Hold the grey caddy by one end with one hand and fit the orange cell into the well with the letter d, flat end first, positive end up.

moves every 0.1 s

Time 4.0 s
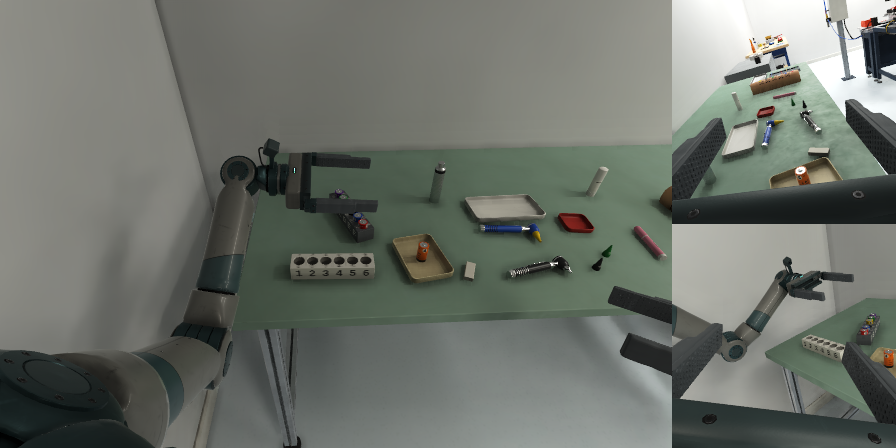C539 R583587311417507556554535576128e623636210 L520598404600508504503513401128e441639330

R500499499 L500499499
R498501503500500499500 L500501500501501502500
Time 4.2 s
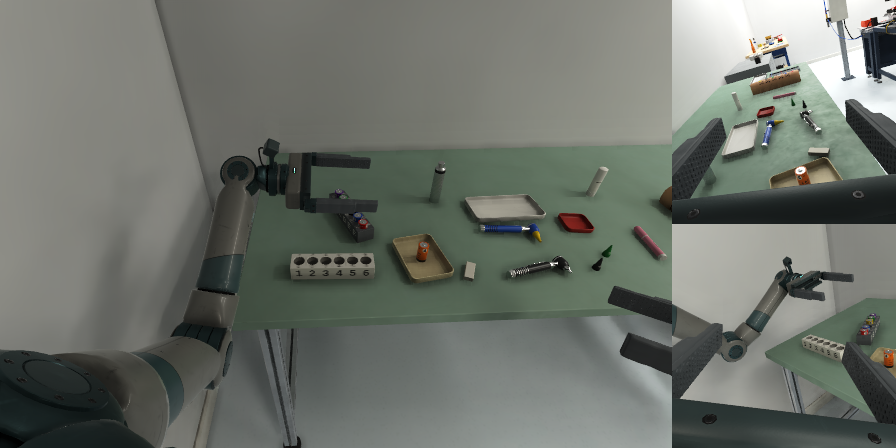C539 R583587311417507556554535576128e623636210 L521598404600508504503513401128e441639330

R496504510499500497500 L500504501503502505500
R493509520498501495500 L501507503506503510500
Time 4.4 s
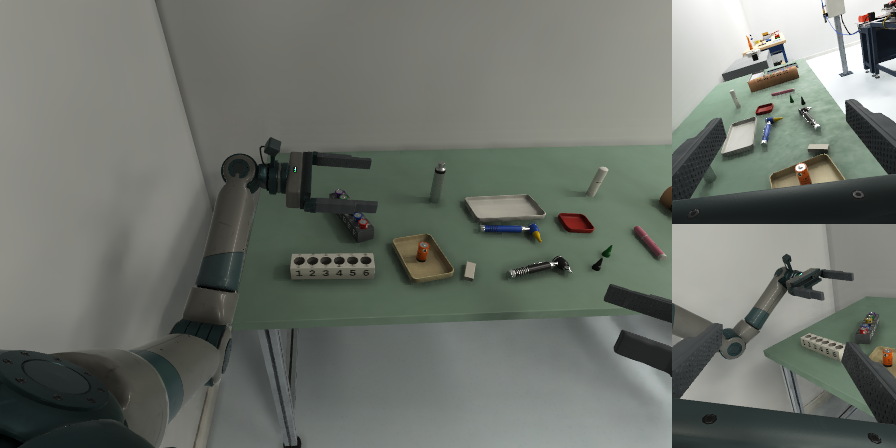C539 R582588313417509556555535576128e623636211 L521599404599512503501515401128e441638332

R490513529497502492500 L501511505508505514500
R488517536496502490500 L501513507510506517500
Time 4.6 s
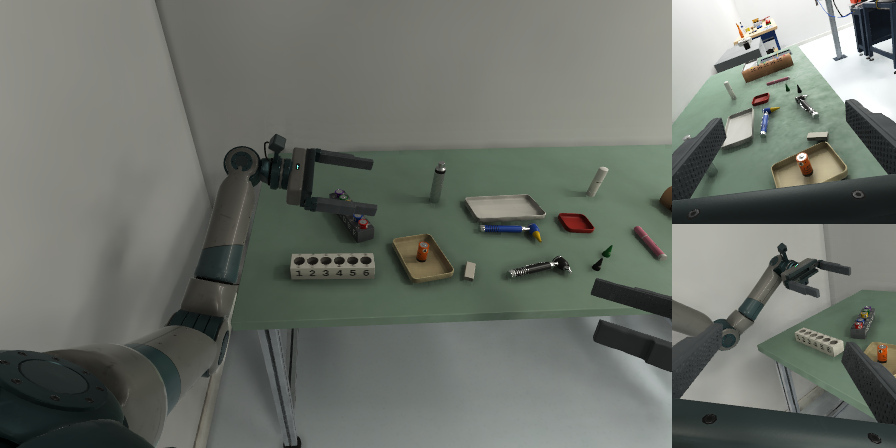C539 R581590319419514556557534575128e623635214 L521601405598520500496520402128e439635334

R487518540495502489500 L500515509511506518500
R486520543495502489500 L500515508511506519500
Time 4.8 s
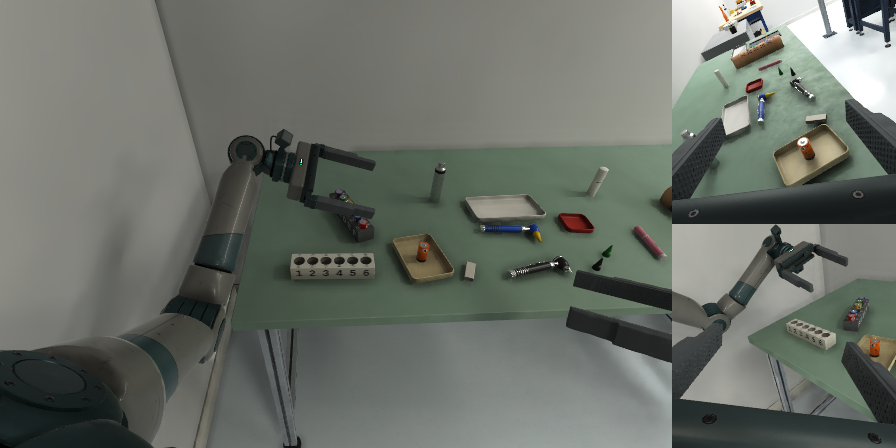C539 R579594326420521556560532573128e624632220 L521604407595530499490526404128e437631338

R486520543495502488500 L500515508511506519500
R486520544495503488500 L499514508511506519500
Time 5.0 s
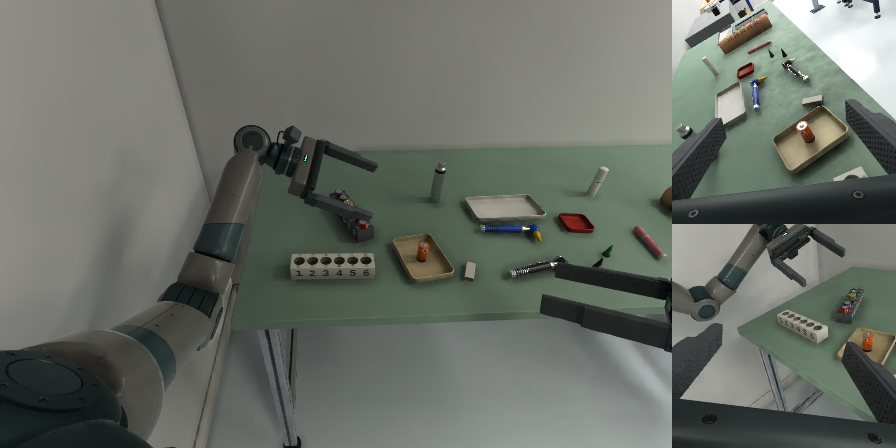C539 R576597334422528556563530572128e624630226 L521607408591541497483531406128e436627342

R487520544495503488500 L499515508511507519500
R487520544495503488500e492485541 L499515509511507519500
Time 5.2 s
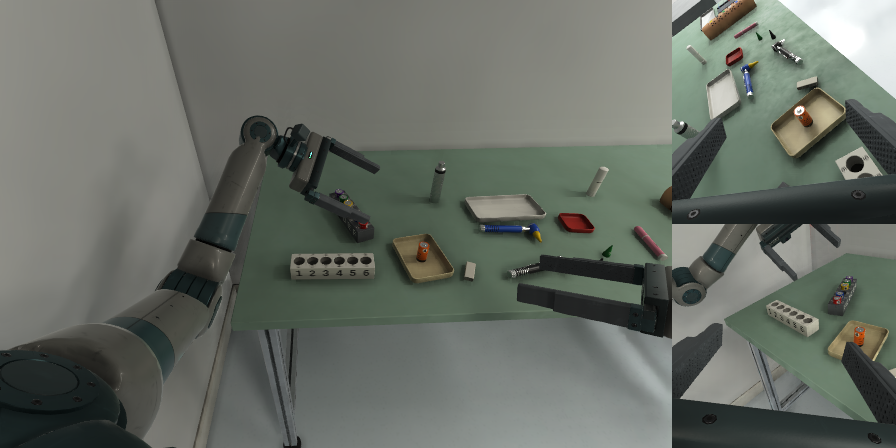C539 R574601341425535557566528570128e623628232 L521610410586551497476535409128e436622345

R487520543495503488500 L499514509511506519500
R487520543495503488500 L499514509511506519500
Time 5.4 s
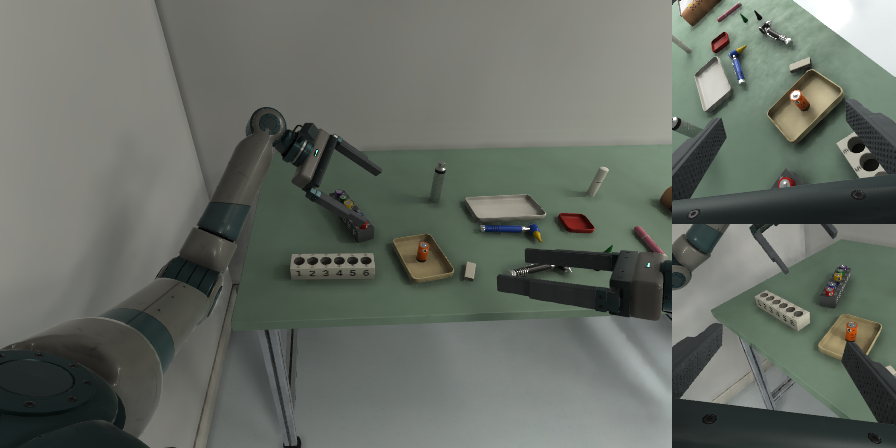C539 R572605349428541556568526568128e622625239 L521613412580560497469537413128e436618348

R487519543495503488460 L499513509511506519500
R487519544495503488460 L498513509511506519500
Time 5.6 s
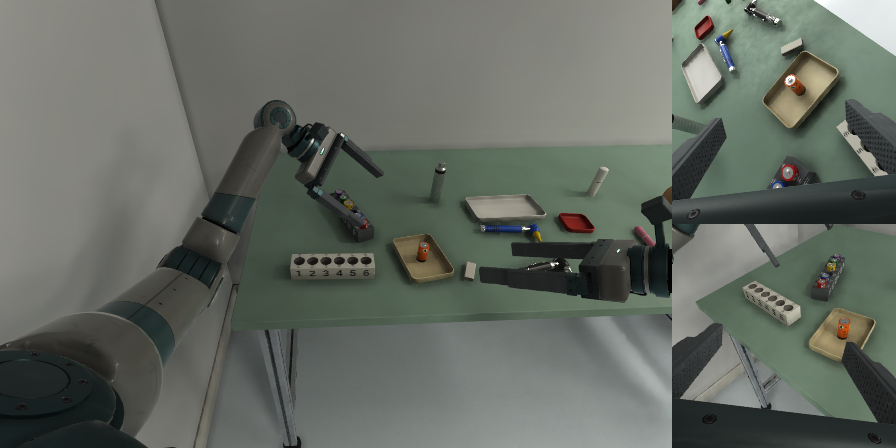C539 R569608357432548556571523567128e620622246 L521615414572569498461539417128e436614351

R488519544495503488460 L499513510511506519460
R488520543495503488500 L498513510511506519460
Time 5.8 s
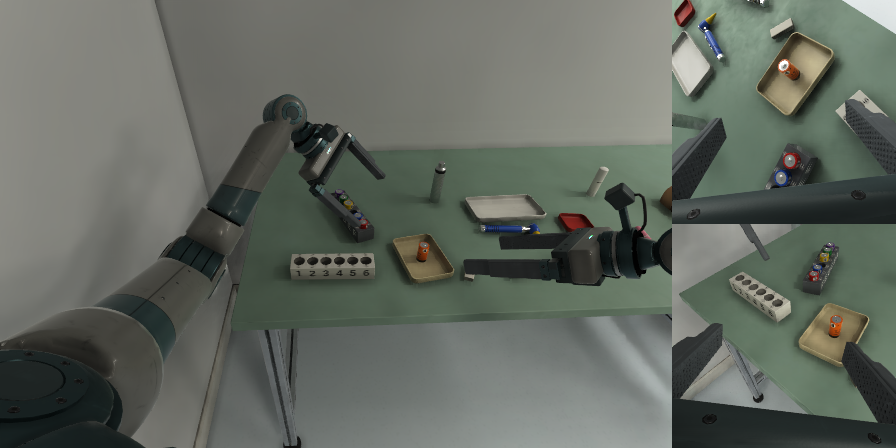C539 R567612365436554555573520565113e618619253 L521618415564577501454539421128e437611353

R488519543495502488500 L498513510511507519460
R488519543495502488460 L498512510511507519500
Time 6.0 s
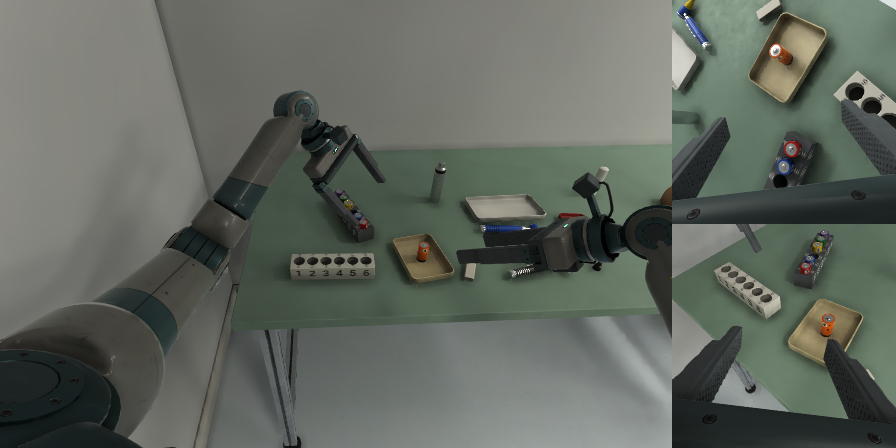C539 R565615372441560553575517564085e615615259 L520620417555583503446539425104e439608355

R488518543495503488468 L498512510511506519462
R488519543495503488500 L498511510511506519500
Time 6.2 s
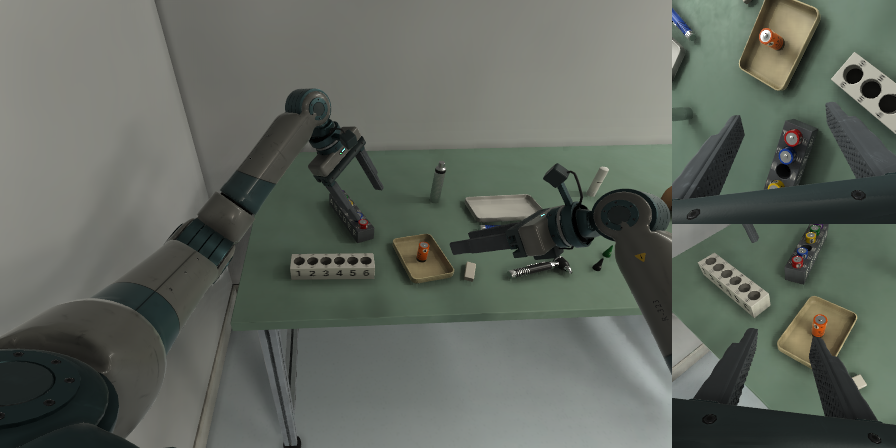C539 R563619380446566552577514562056e612610266 L520623419546589507439537430081e441605357

R488519543495503488500 L498511510511506519500
R488518543495503488500e465472540 L498510511511507519500
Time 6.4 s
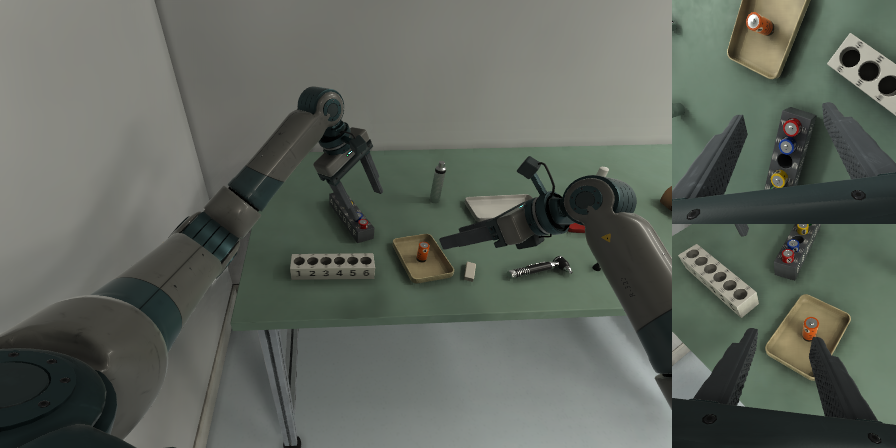C539 R561622387451571550579511561056e608606273 L520625421536593511432534435081e443602358

R488518543496503487500 L498510511511507519500
R488517541496503488500 L498510511511506519500
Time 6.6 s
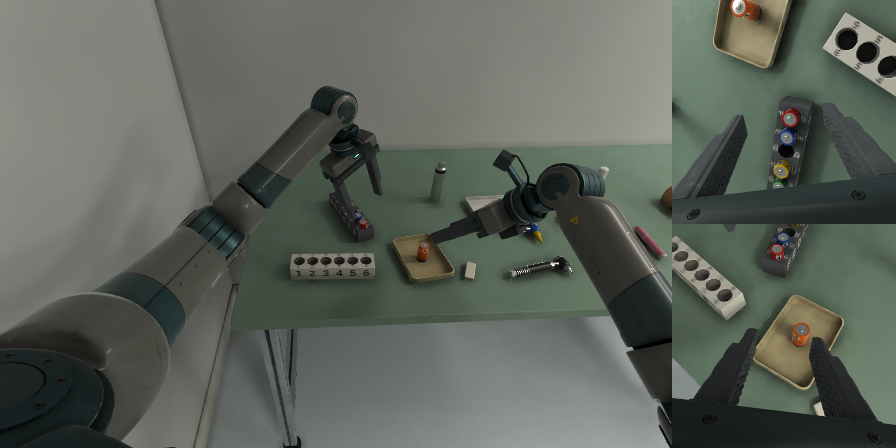C539 R559626395457576549580507560056e601601280 L519627424526595516426530440081e446600359

R489516539496502489500 L498509511512506518500
R491514532496502490500 L498509511512506518500
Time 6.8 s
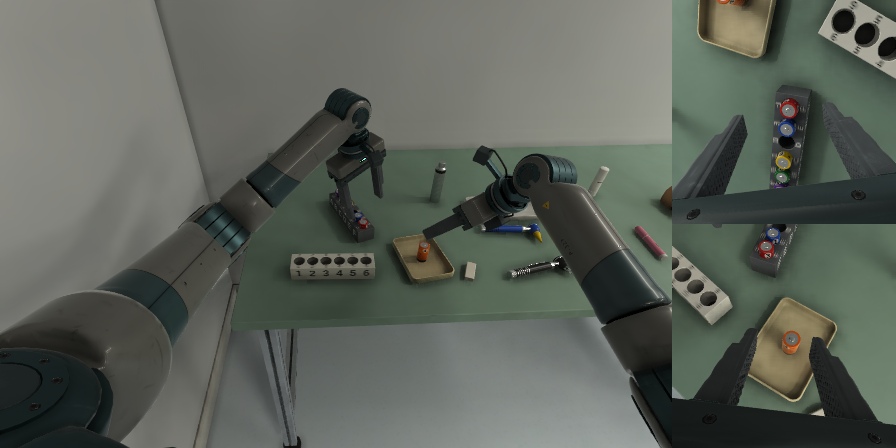C539 R557629402462580547581504559056e595595286 L519629426516596522421526444081e448598360

R493511525497502492500 L498509511511507519500
R496507515 L498509511511507519500
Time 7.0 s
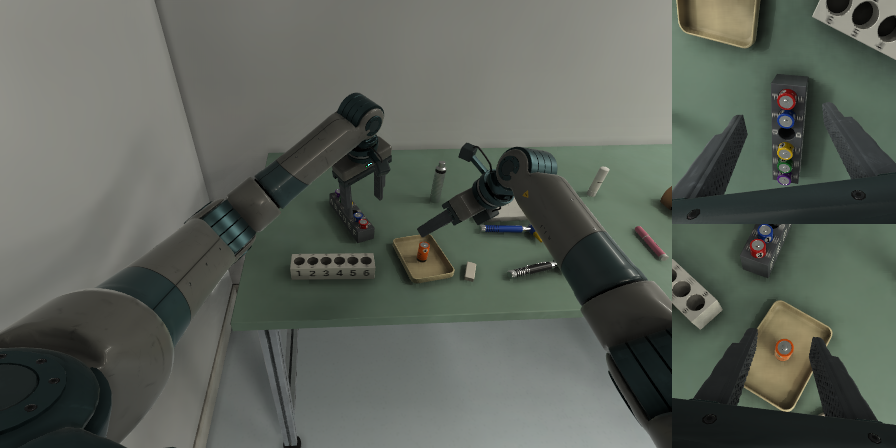C539 R556631406466583545581501558056e589589290 L519631428506596527416520449081e451597361

R499502507500501497500 L499508511511507519500
L499508511511506518500
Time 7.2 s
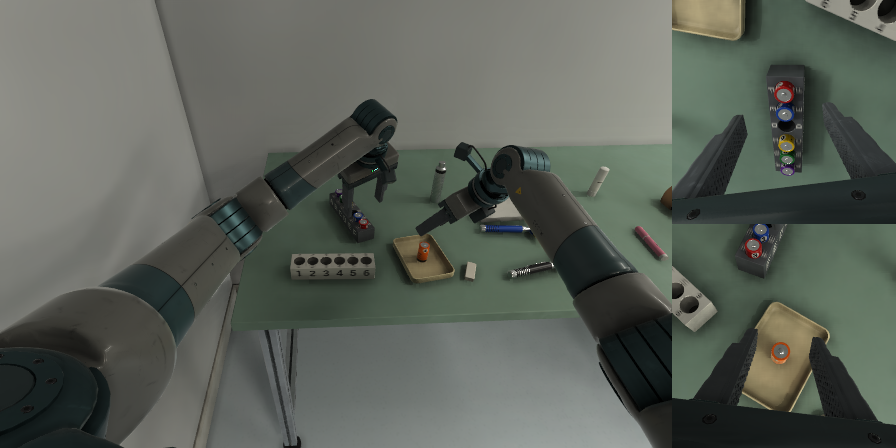C539 R556631407468583545582500558056e586587292 L518633430497594533412514454081e453596361

L499507511511506518500
L499506510510505516500
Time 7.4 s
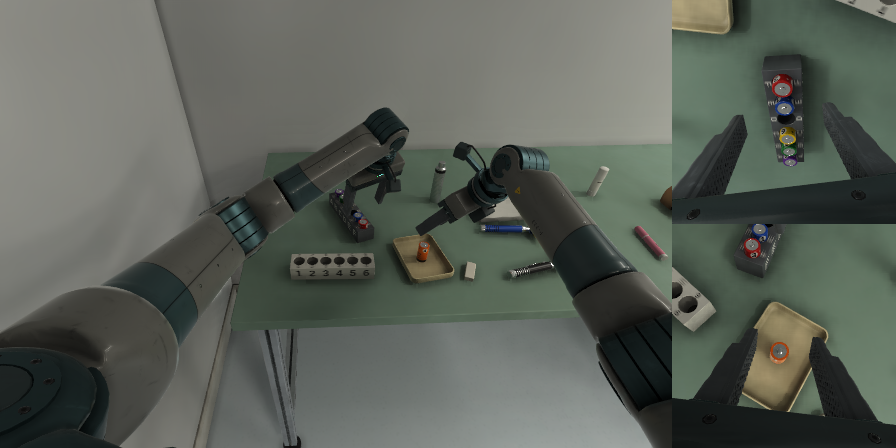C539 R556631408468583546582500558056e586587292 L518634432489591540410507458081e456596361

R499499498 L499505508508505514500
L499502505506503509500
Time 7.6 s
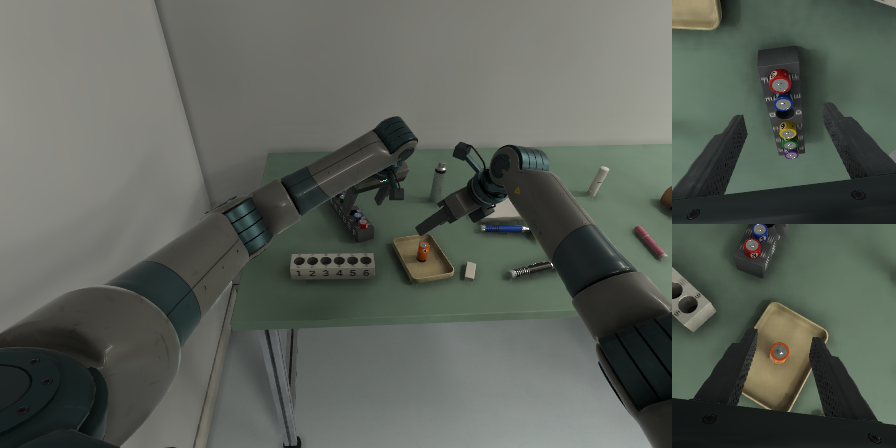C539 R556631408468583546582500558056e586587292 L518635434483588544408502460081e458595361

L500500502503502505500
hold
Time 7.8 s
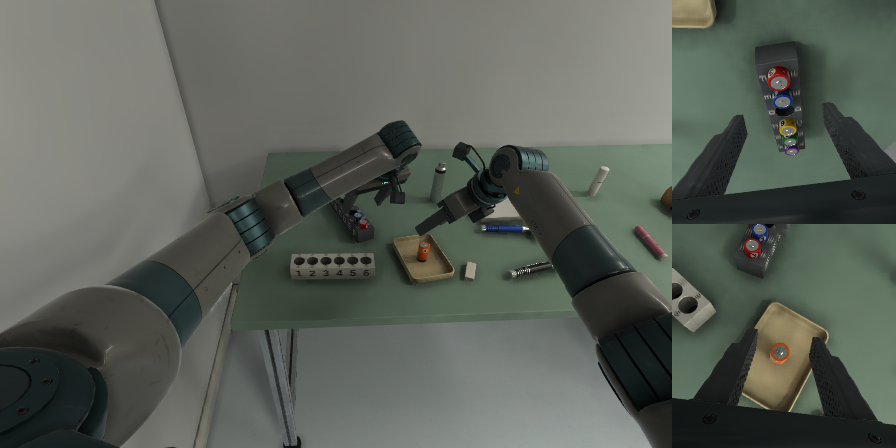C539 R556631408468583546582500558056e586587292 L518635434481587546408500461081e459595361

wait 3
L500498498
R501497497 L500498497
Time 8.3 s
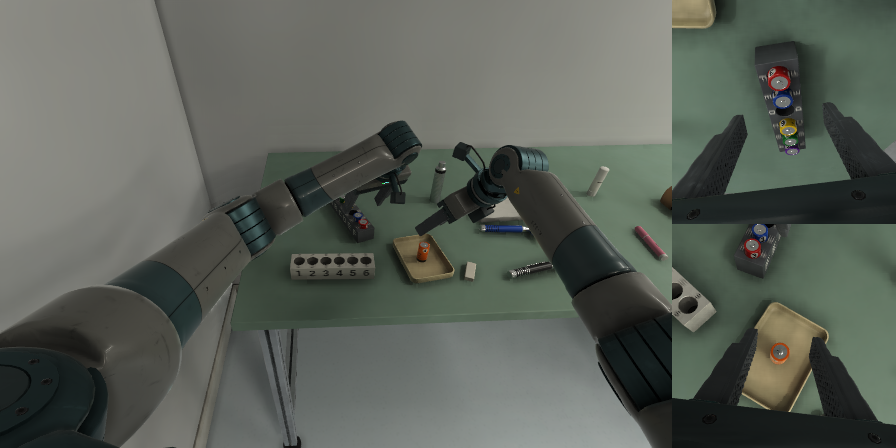C539 R556631408468583546582500558056e586587292 L518635434481587546408500461081e459595361

hold
L500498497
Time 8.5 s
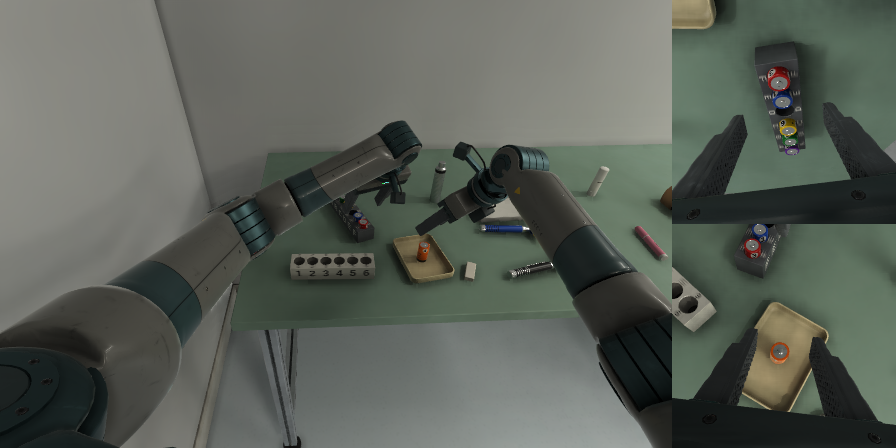C539 R556631408468583546582500558056e586587292 L518635434481587546408500461081e459595361

R500498497
hold
hold
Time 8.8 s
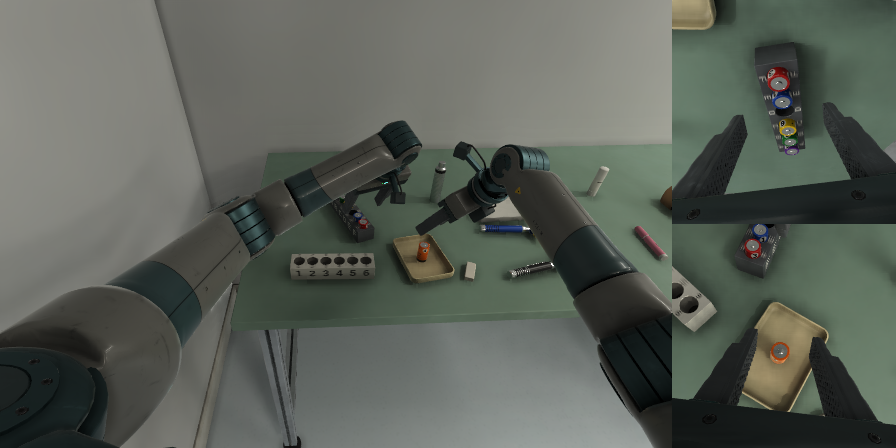C539 R556631407468583546582500558056e586587292 L518635434481587546408500461081e459595361

hold
R499507499 L500508499
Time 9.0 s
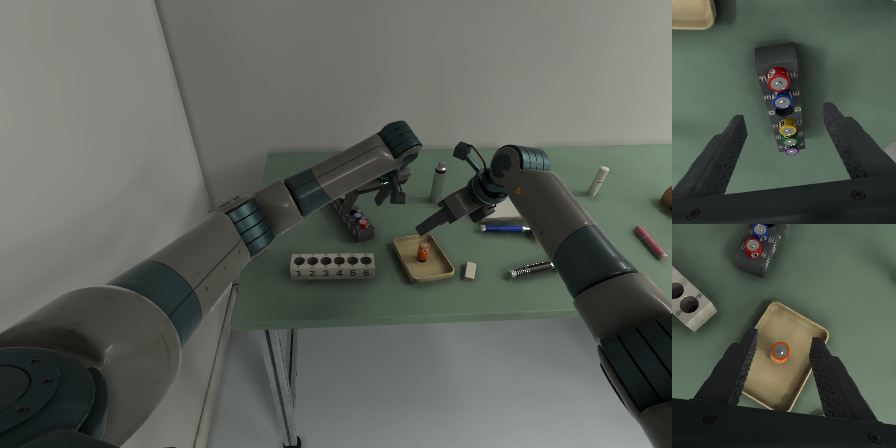C539 R556631407468583546582500558056e586587292 L518635434481587546408500461081e459595361

R498515500 L500519500
R497527501 L499534501
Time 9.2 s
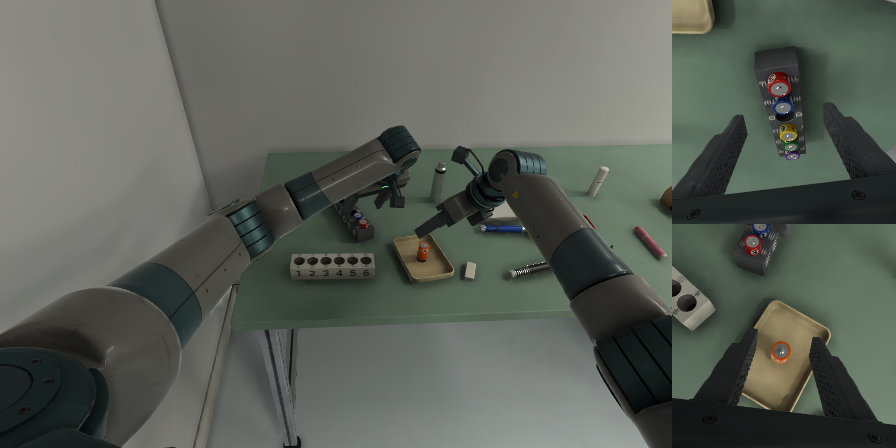C539 R555634408468583545582500558056e585588292 L518639434481587546408500461081e459597361

R497532502500500500488 L498542502501500500488
R497532502 L498542502e502515493
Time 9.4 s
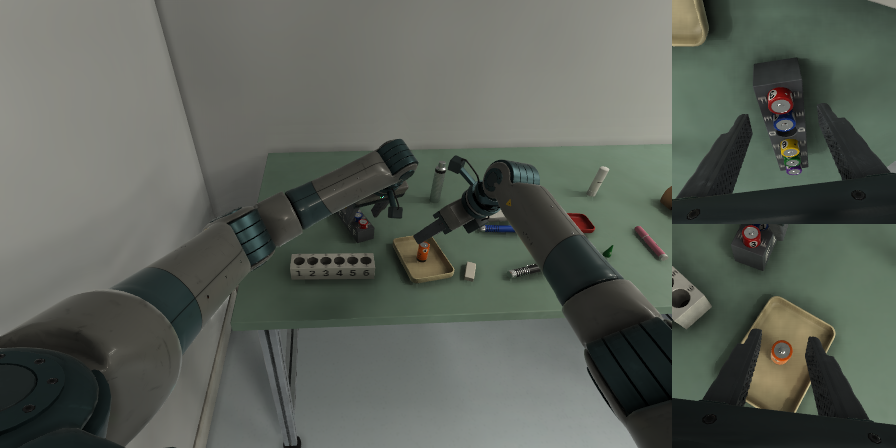C539 R555640409468583545582500558044e583589292 L518647435480587546408500461069e459600360

R497526502 L498535502
R498519500 L499525501
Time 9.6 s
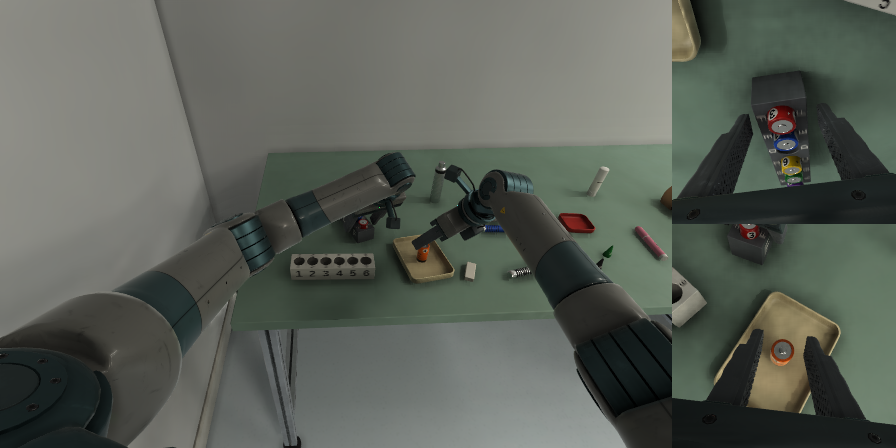C539 R554645409468583545582500558044e581590293 L517653436480587546408500461069e459602358

R498513499 L499517500
L500509499
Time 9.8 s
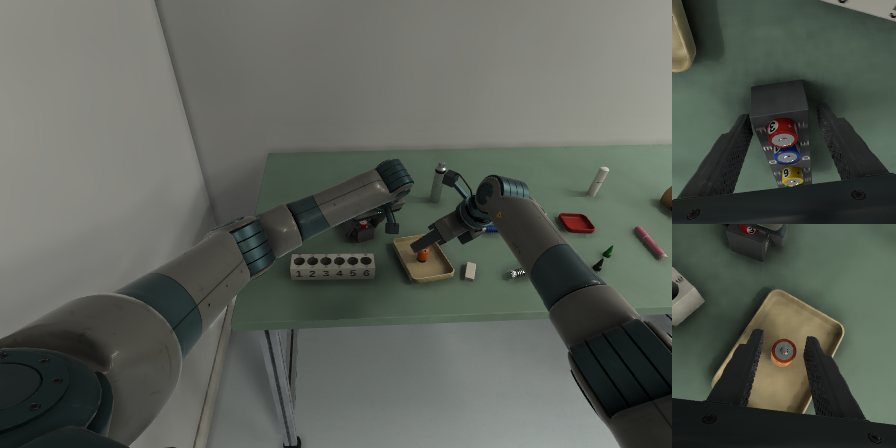C539 R554648409468583545582500558044e580591293 L517656436481587546408500461069e459603358

R500502498
hold
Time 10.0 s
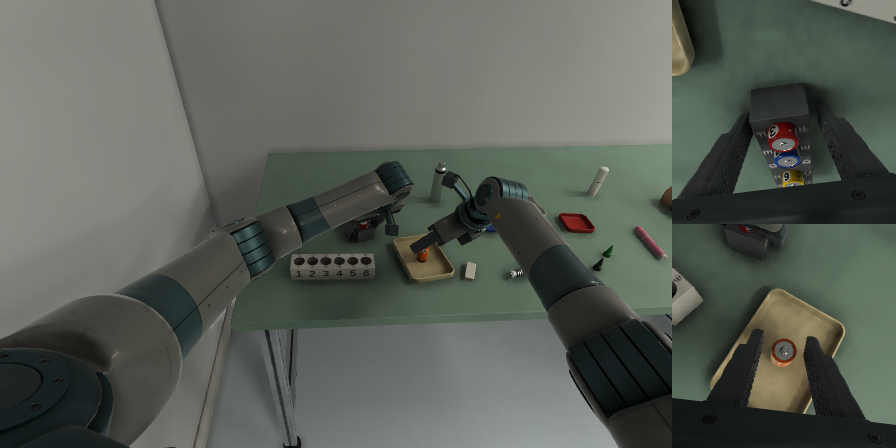C539 R554648410468583545582500558044e579591293 L517657436481587546408500461069e459604357

hold
R500498497500500500460 L500498499500500500460
R500498497500500500460 L500498499500500500460
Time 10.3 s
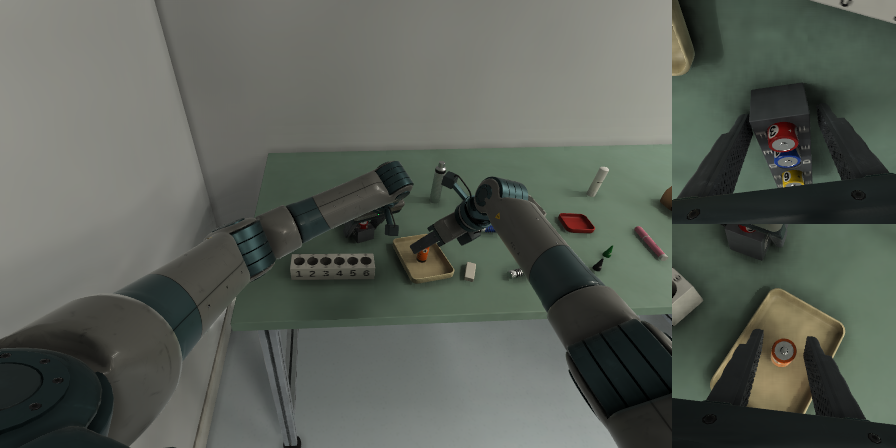C539 R554648410468583545582500558032e579591293 L517657436481587546408500461058e459604358

R500498497501500500468 L500498499500500500460
L500498499500500500490
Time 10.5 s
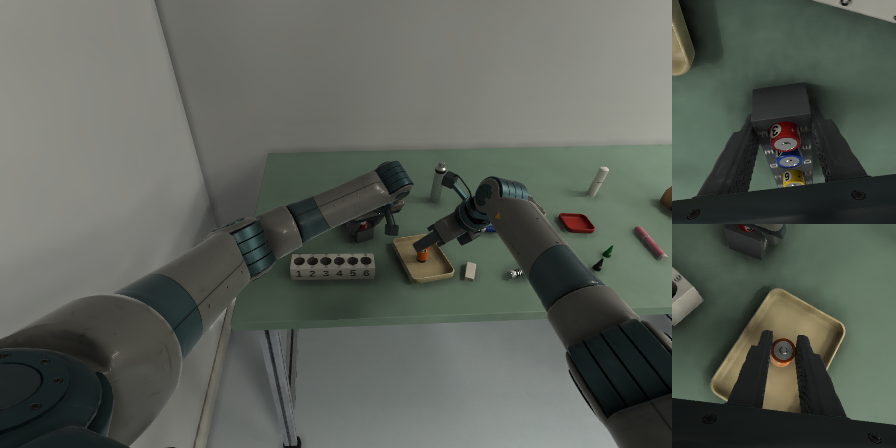C539 R554648410468583545582500558025e579591293 L517657436481587546408500461049e459604358

L500498499500500500490
L500498499500500500490
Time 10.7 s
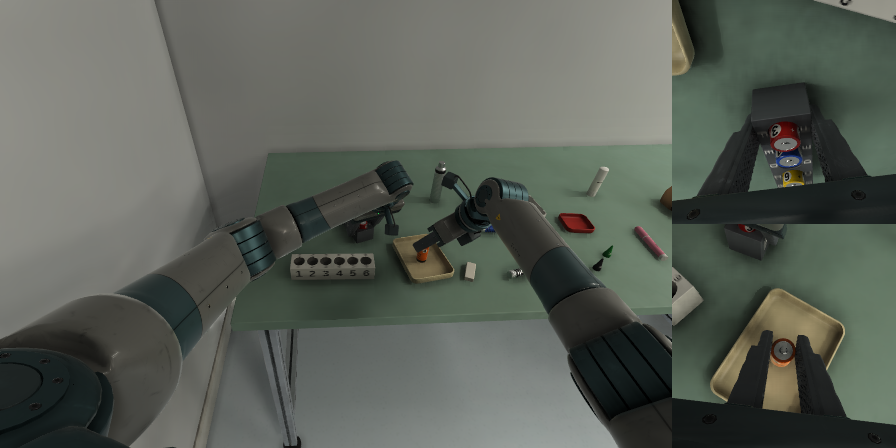C539 R554648410468583546582499558025e580592293 L517657436481587546408500461049e459604358

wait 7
L500497499
hold
hold
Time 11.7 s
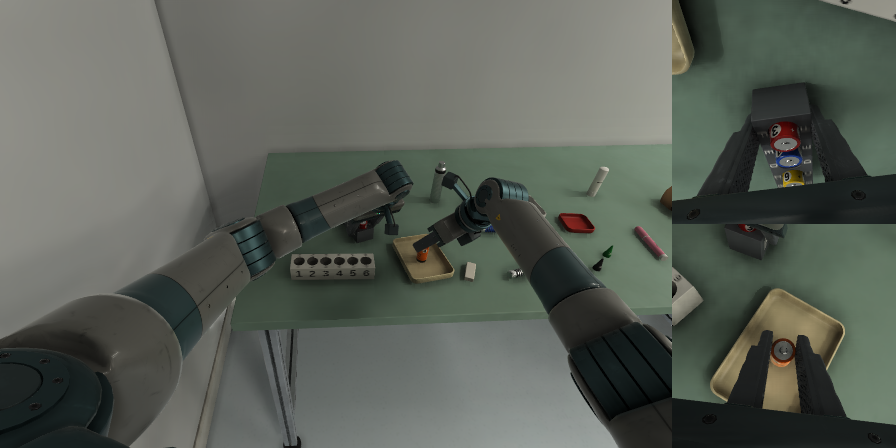C539 R554648409468583546582500558025e580592293 L517657436481587546408500461049e459604358

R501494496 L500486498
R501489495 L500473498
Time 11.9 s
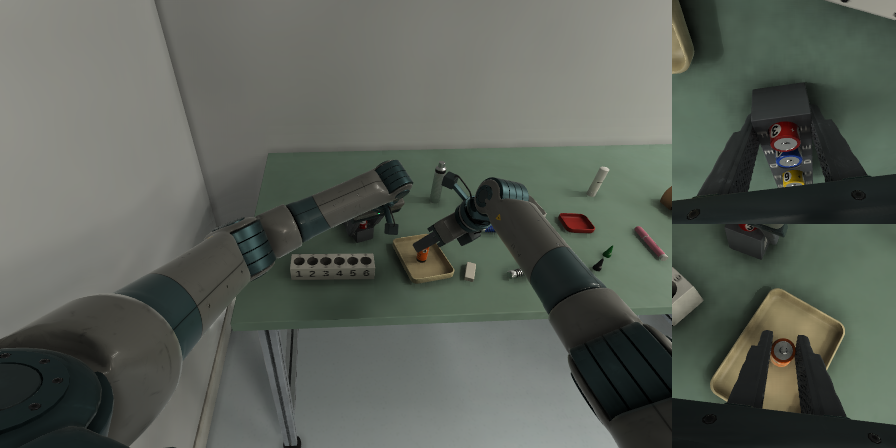C539 R554648409468583546582500558025e580592292 L517657436481587545408500461049e459604358

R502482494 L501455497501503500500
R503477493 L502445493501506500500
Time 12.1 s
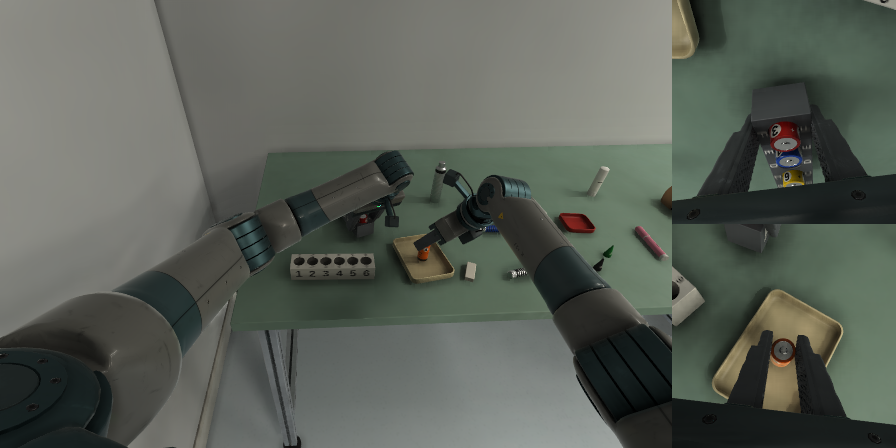C539 R554646409468583546582500558025e582592292 L517650436481587545407500462050e458601358

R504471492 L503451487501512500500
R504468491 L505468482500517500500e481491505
